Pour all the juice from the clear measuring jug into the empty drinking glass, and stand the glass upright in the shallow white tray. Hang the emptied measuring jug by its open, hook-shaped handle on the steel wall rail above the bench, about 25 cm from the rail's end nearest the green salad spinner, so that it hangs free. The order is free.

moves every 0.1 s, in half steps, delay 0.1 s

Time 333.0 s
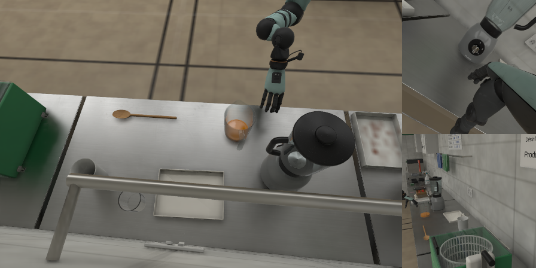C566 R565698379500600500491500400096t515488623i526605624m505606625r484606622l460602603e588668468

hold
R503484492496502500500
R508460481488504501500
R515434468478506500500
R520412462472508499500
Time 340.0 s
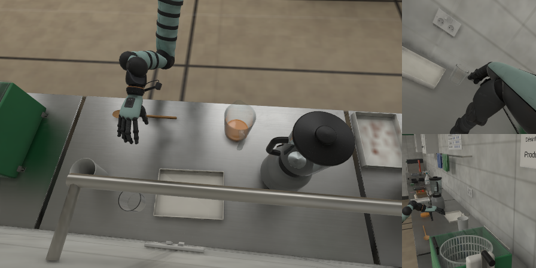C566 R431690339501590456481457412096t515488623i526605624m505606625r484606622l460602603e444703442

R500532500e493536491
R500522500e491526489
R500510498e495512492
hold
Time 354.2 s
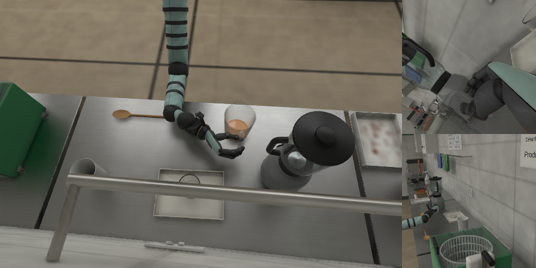C566 R526694326600500502502500400019t515530624i522565625m505564625r488564622l468565609e461706426

Rt500504500i500496500m500495500r500495500l501495500
Rt500504500i500495500m500495500r500495500l501495500
Rt500504500i500495500m500495500r500495500l501495500
Rt500504500i500495500m500495500r500495500l501495500
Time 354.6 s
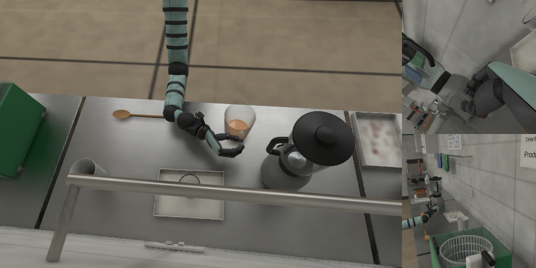C566 R526694326600500502502500400010t515534624i522560625m505558625r488558622l469559609e461706426

Rt500499500i500495500m500500499r500499500l501495500
Rt500505499i500498499m500498499r500498499l501496500
Rt502518493i499492496m500495497r500496498
Rt503530487i499487494m500491497
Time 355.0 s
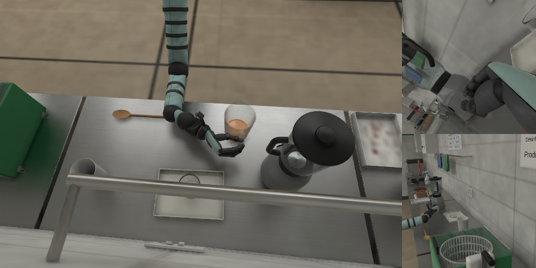C566 R526694326600500502502500400007t515534625i521556626m505556625r489555622l471553609e461706426

Rt504534484i499484493m500490496r500495498
hold
Rm500490495l500499500
hold
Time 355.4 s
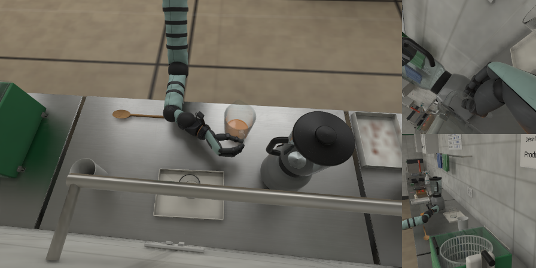C566 R526694326600500502502500400004t515537624i521555625m505555626r489555622l471552609e461706426

hold
R489478493498506500500t505532484l500498499
R474458485496514500500
R458456478492524501500
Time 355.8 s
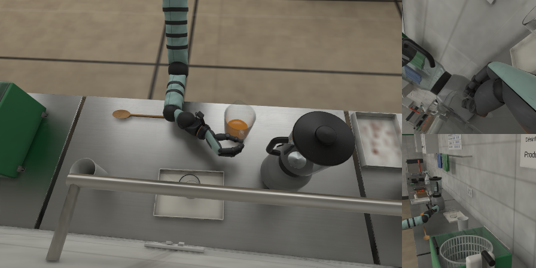C566 R525692326600501500500499400004t514536624i521555625m505555625r489555622l471552610e461706426

R445464476490530501500
R437472478490534503500t507533484i499488494r501492496l500498499
R436476481490534503500
R434478487490534503500
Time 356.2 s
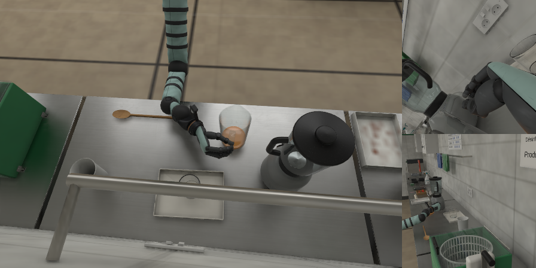C566 R513684320598502479479491403004t513536624i521553624m505555626r488557623l471552609e461710432

R431478491490534503500t508533484i499488495l499499500
R429476493490534505500
R427474495489534507500
R430470499489534507500
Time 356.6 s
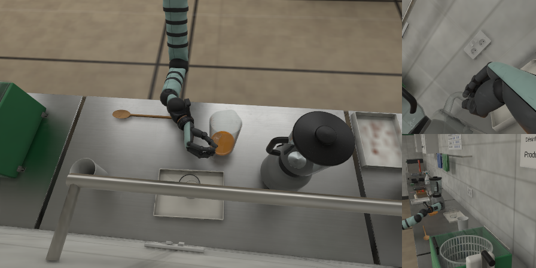C566 R498680317589503454455482412004t514536624i521554624m505555626r488557622l471552609e461713439

R432466503489532509500
R434462505489532511500l499499500
R434458503489532511500l499499500
R436458501489532511500t508533484l499499500
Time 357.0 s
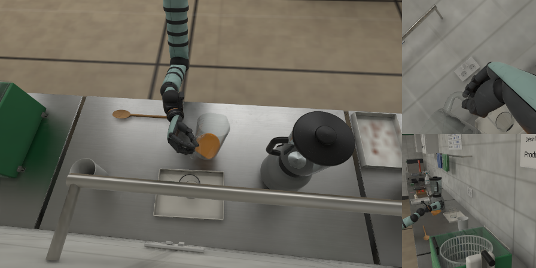C566 R481672317574504433437470429004t514536624i521554624m505555626r488557622l471552609e461715444

R436458499489532509500l499499500
R435460493489534507500r500493497l499499500
R432464485490534505500l498499500
R429476477494536501500l498499500
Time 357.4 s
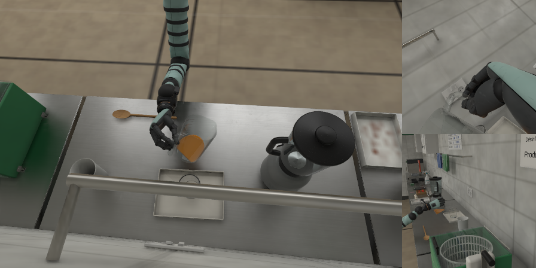C566 R465664316555503416425458449004t514536624i521554624m505555626r488556622l471551609e462715445

R427486471496536498500l498499500
R428498469495536494500l498499500
R428508467497536492500l498499500
R434518469499536492500t508533483l498500500
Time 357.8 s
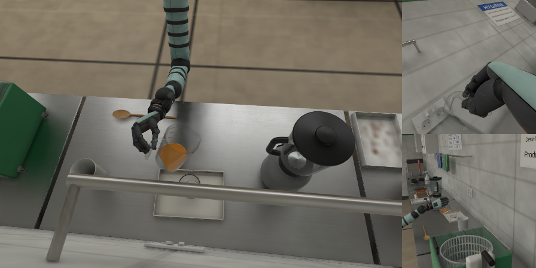C566 R448660310530499405414457473004t514536624i521554624m505555626r488556622l471551609e463713438

R439522470499536494500l498500500
R449524475500536500500l498500500
R458522480503536506500t508533484l498499500
R474516487503532514500l498499500
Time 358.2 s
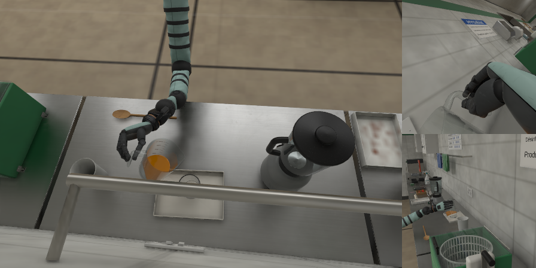C566 R433665305503498400409458498004t515536624i521554625m505555626r488556622l471551609e465709430

R489506489504528520500l498499500
R501498490507522525500l498499500
R513490491507516529500l497500500
R521484494507512529500l497500500
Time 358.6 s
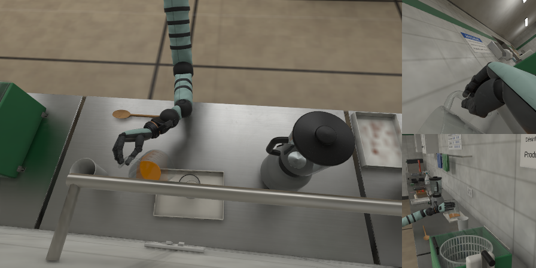C566 R429667302482501402418444515004t515536624i521554625m505555626r488556622l471550609e468705424

R525480493505508530500l497500500
R525480493505504526500l497500500
R520484496504502520500l497501500
R512492499501502510500l497500500
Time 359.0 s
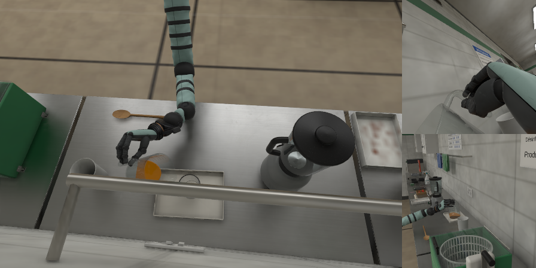C566 R433663301475501403434427517004t515536624i521555625m505555625r489555621l471550609e469704422

Rr500496498l497500500
hold
hold
R500498500
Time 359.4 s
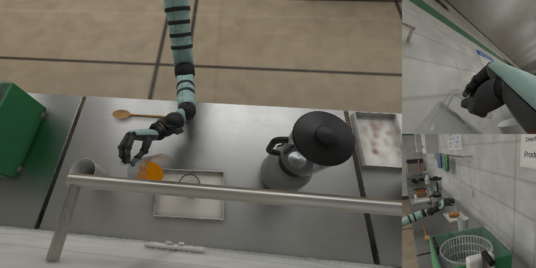C566 R435663301474500404438423517003t516536624i521555625m505555625r489554621l471551609e469704422

hold
hold
hold
hold
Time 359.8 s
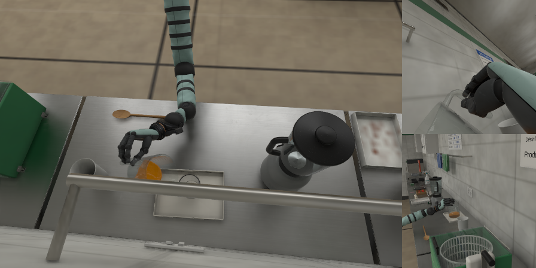C566 R435662301474500403438424517003t516536624i521555625m505555625r489554621l471551609e469704422

hold
hold
hold
hold
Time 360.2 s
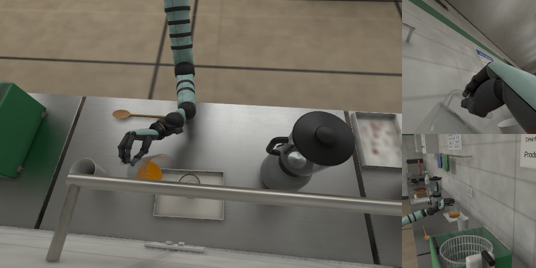C566 R435662301474500403438424517003t516536624i521555625m505555625r489554621l471551609e469704422

hold
hold
hold
R510494497501500506500
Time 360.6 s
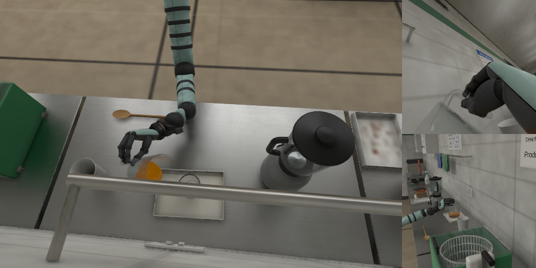C566 R435662301474500403438424517003t516536624i521555625m505555625r489554621l471551609e469704422

R522488496501500512500
R527486493502502516500
R529486493502502520500
R531486493502502520500t505533484i499485494r500498499
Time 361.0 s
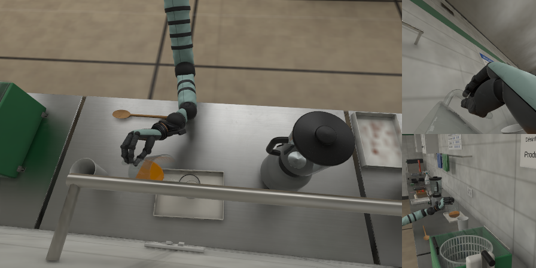C566 R439661300473499404444419516003t516536624i521555625m505555625r489554621l471551609e470703422

R532486495502502520500
R525486493504500520500
R519486494504500520500
R514488497502500516500
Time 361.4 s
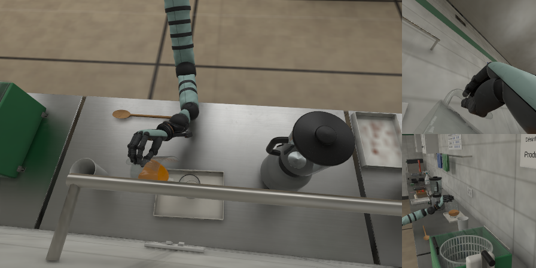C566 R445658298472497404458410514003t516537624i521556625m505555625r489554621l471551609e471703422

R514490497501500514500
R512492497503500512500
R512494497503500510500
R512494497501500510500
